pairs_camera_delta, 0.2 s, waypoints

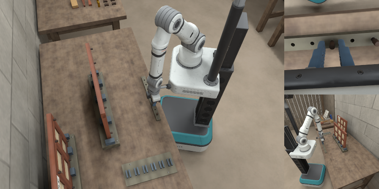R 69 48 1543, 0 57 82, 28 79 -54, 24. Base. Camera 1334, 0 -57 -82

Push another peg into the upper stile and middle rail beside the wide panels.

position x=+0 y=+0 z=+0 grip=-24
